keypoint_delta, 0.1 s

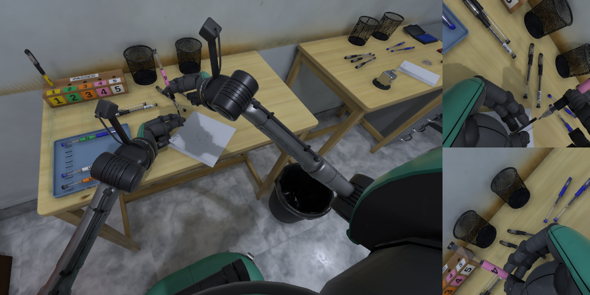R -94 330 391, -87 43 22, 39 35 85, 5, tips 14 36 124, 24 55 125, 6 56 125, -10 43 56, -22 42 51. L -82 399 348, 71 20 67, 65 -54 -53, 5, tips 16 -36 124, 24 -56 125, 6 -56 125, -10 -43 56, -22 -42 51. Base. Head -24 46. Camera 1227, 6 83 56, 100 -8 0

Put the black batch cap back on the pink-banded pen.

R500502501503502505499500496t502518493i498491496m500491495r500500500l500500500 L500500500497502503503497498t502483494i497509497m499509496r500500500l501501500 E500499
